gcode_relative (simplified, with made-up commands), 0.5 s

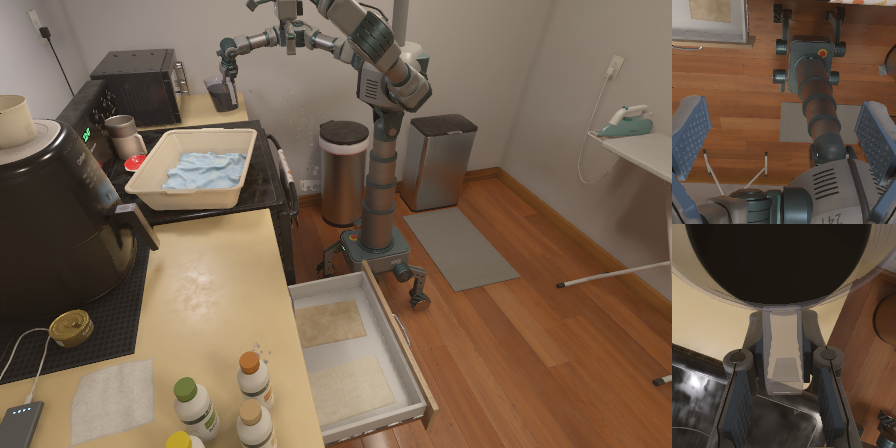R 607 -570 592, 15 -45 -88, -92 -39 4, 18. L 424 161 907, 0 0 -100, 0 -100 0, 96. Base. Camera 615 1303 1170, -23 -75 -62, -96 28 1

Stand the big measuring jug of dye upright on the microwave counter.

T1 G91 G1 X9.1 Y-15.8 Z-28.1 A0.4 B0.1 C1.1 S0.0
T2 G91 G1 X-0.8 Y1.3 Z0.1
M100 (base) 0.1 0.3 0.0
